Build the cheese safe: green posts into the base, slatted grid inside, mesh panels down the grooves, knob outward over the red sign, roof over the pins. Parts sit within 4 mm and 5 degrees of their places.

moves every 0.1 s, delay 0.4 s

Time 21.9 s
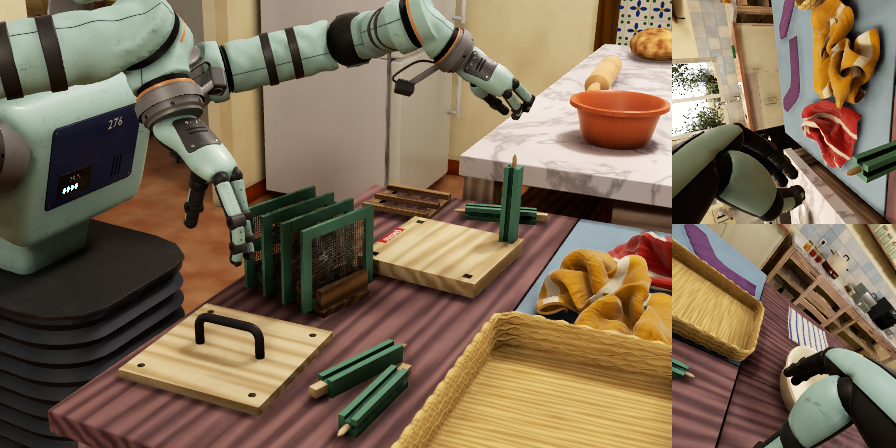C523 R473583441499600501561501421081t513490603i518589604m503590605e386549440 L566583561547569555425498567010t513471604i518449605m503447605e508567622

R499497501
R499496502
hold
hold
hold
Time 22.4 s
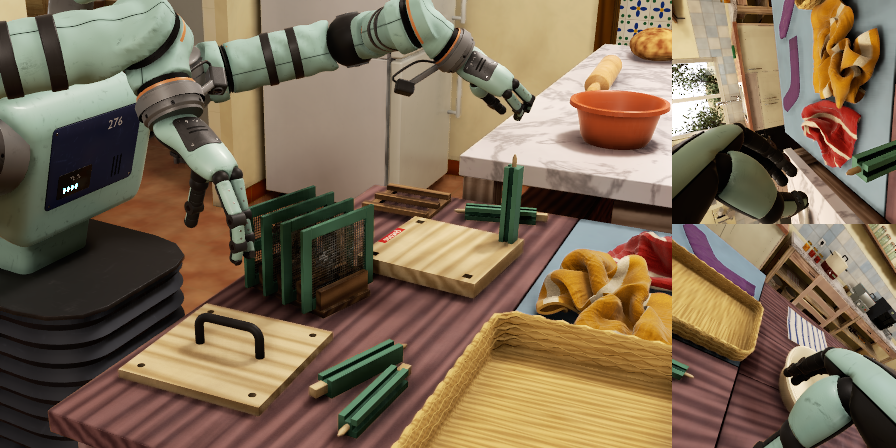C523 R473583441499600500561501421081t513490603i518589604m503590605e386549440 L566583561547569555425498567016t513475604i518447605m503446605e508567622

L498499498499500500500
L494506483496502503500e502500488
L484519455491505508500e503498473
L468532423485508513500e502495456
L449539399481508518500e497490441
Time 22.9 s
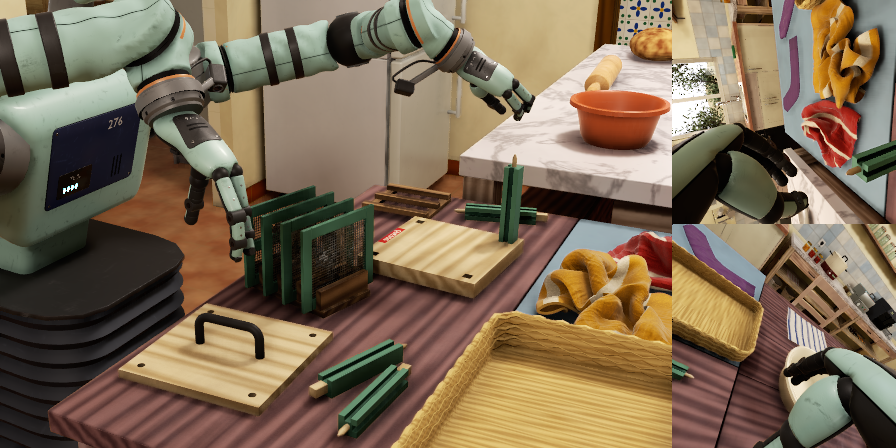C523 R473583441499600500561501421081t513490603i518589604m503590605e386549440 L566584561547569555425498567016t513475604i518447605m503446605e508567622

L431542390479507522500e490487431
L420540394479504522500e481485428
R498498501 L419534408481500521500e473484432
L427527426484498518500e469487440
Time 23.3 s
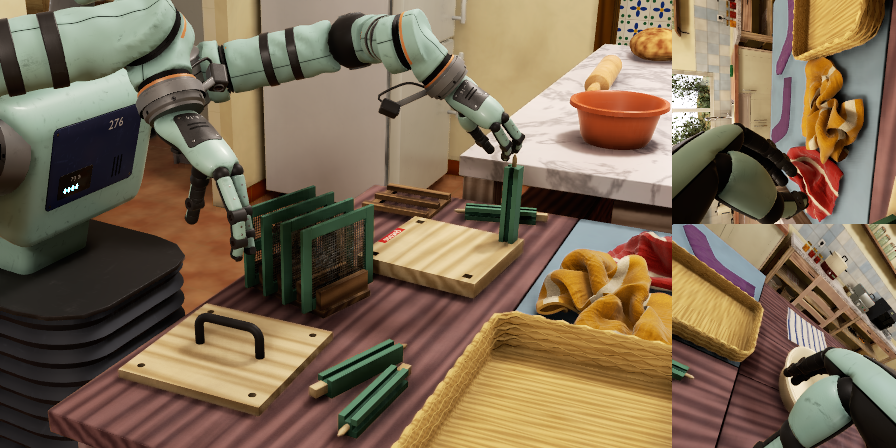C523 R473582441499600500561500421081t513490603i518589604m503590605e386549440 L556595535539584538431499573016t513475604i518447605m503446605e509566612

L443519445487497513500e470491453
L461511464490497508500e476494467
L480504482494498504500e486498482
L493500495497499502500
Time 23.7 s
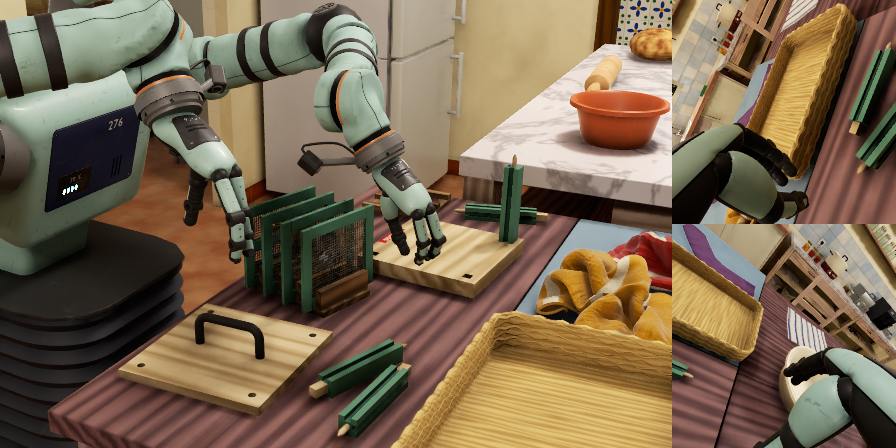C523 R472583441499600500561501421081t513490603i518589604m503590605e386549440 L522613491511599512434498575016t513475604i518447605m503446605e500558581

L498499501
hold
hold
hold
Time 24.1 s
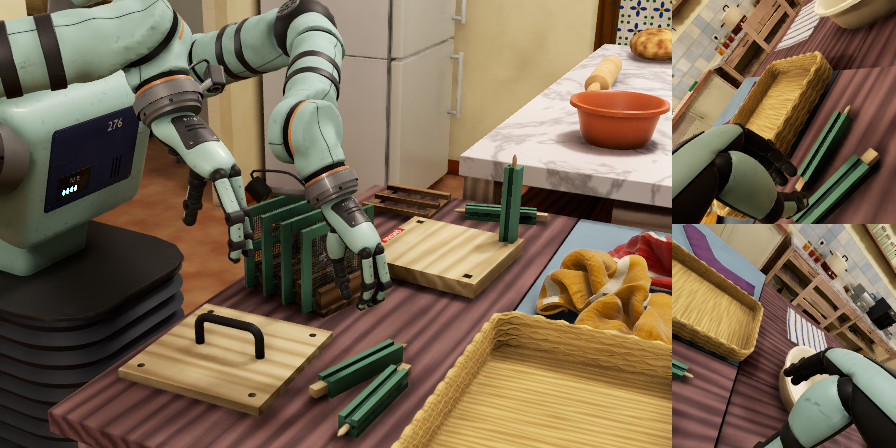C523 R472583441499600500561501421081t513490603i518589604m503590605e386549440 L507617476500600501431500572016t513475604i518447605m503446605e490554566

hold
L500498502
L500498503
hold
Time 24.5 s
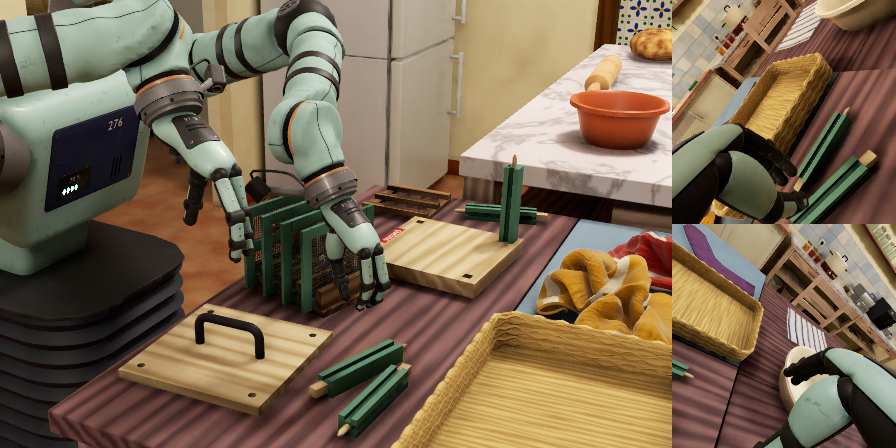C523 R472583441499600500561501421081t513490603i518589604m503590605e386549440 L507618476500600500431500572016t513475604i518447605m503446605e490554566

hold
L499508501
L499518501
L500519502
L500515502
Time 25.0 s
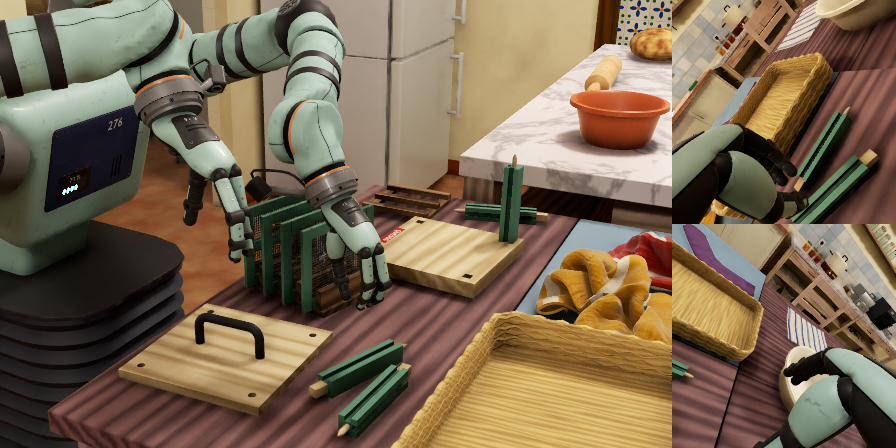C523 R472583441499600500561501421081t513490603i518589604m503590605e386549440 L507617477500600500431500572016t513475604i518447605m503446605e490554566

L499508502
hold
hold
hold
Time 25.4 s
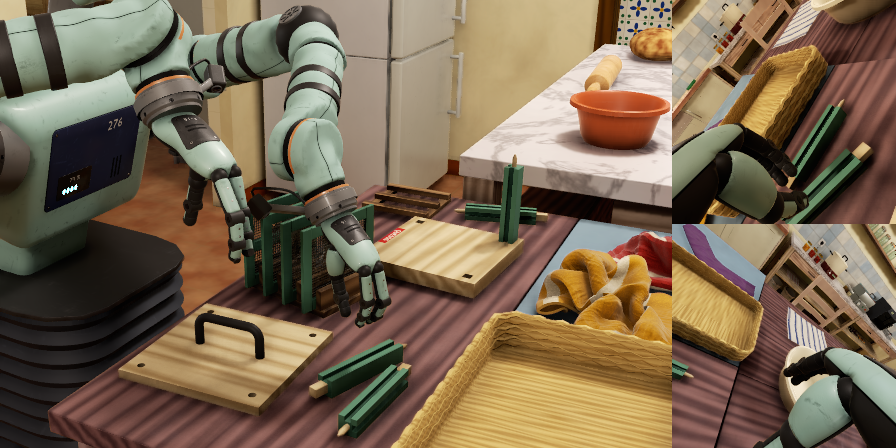C523 R472583441499600500561501421081t513490603i518589604m503590605e386549440 L507625476500600500431500572016t513475604i518447605m503446605e491558565

L500504501
L499511502500501500500
L499514502
L499514502
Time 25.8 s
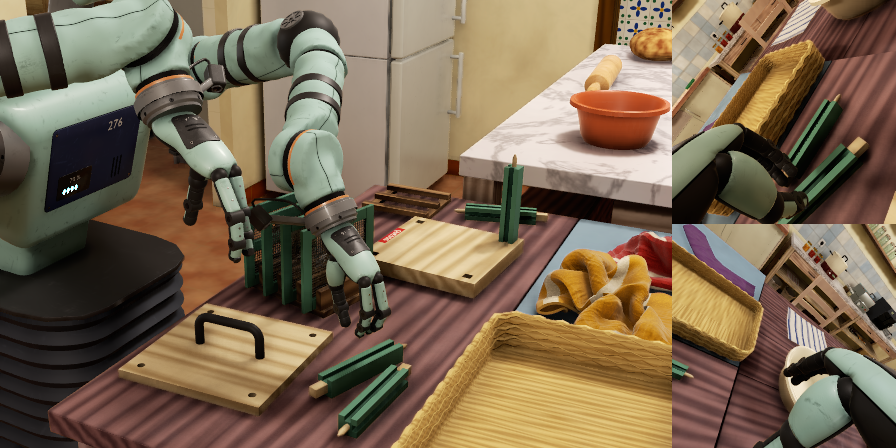C523 R472583441499600500561501421081t513490603i518589604m503590605e386549440 L507626477500600500431500572016t513475604i518447605m503446605e491558565

L499511501
L499508502
L497503505
L494500508e499495501
